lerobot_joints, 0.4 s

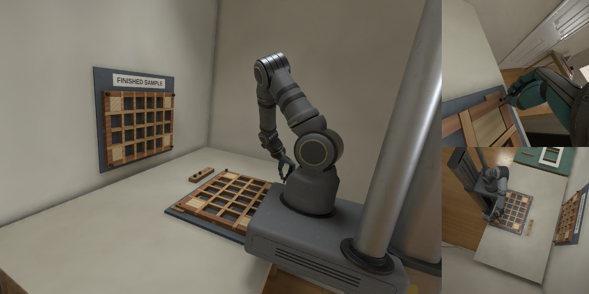R joints 13 38 -45 123 -20 36 115, 164 -334 875, 0 0 -100, -88 -48 0, 7, tips 13 30 104, 20 48 105, 5 50 105. Torso joints 581. Base. Camera 71 606 1236, 39 -88 -27, -90 -43 9
{"j1.pos": 13.2, "j2.pos": 37.6, "j3.pos": -44.9, "j4.pos": 123.1, "j5.pos": -19.5, "j6.pos": 35.9, "j7.pos": 114.9, "grip.pos": 8, "thumb_x.pos": 13.3, "thumb_y.pos": 29.8, "thumb_z.pos": 104.3, "index_x.pos": 20.1, "index_y.pos": 47.9, "index_z.pos": 105.3, "middle_x.pos": 5.1, "middle_y.pos": 50.2, "middle_z.pos": 105.1, "t1.pos": 581.3, "forward.pos": 0.0, "left.pos": 0.0, "turn_left.pos": 0.0}

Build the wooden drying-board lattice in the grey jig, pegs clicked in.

{"j1.pos": 13.5, "j2.pos": 38.0, "j3.pos": -44.8, "j4.pos": 123.2, "j5.pos": -19.2, "j6.pos": 35.5, "j7.pos": 115.0, "grip.pos": 0, "thumb_x.pos": 15.0, "thumb_y.pos": 40.6, "thumb_z.pos": 100.9, "index_x.pos": 18.6, "index_y.pos": 41.7, "index_z.pos": 103.2, "middle_x.pos": 5.0, "middle_y.pos": 44.4, "middle_z.pos": 102.8, "t1.pos": 581.3, "forward.pos": 0.0, "left.pos": 0.0, "turn_left.pos": 0.0}
